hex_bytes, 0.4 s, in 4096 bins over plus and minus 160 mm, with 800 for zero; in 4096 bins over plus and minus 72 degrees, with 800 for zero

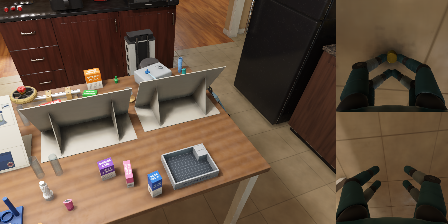R -770 1447 1244, 0 100 0, 96 0 28, 50, tips 19 -33 131, 19 33 131, -19 33 131, -19 -33 131. L 564 1708 1606, 0 100 0, 45 0 -89, 16, tips 19 16 130, 19 -16 131, -19 -5 127, -19 6 127. Base. Camera 1731, 2 66 75, 100 -3 0

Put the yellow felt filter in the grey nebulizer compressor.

8008008008008008008C98008008008008008008008008008008008007F77FD5FA800800800FD0800800800800800800800800800800800800800800800
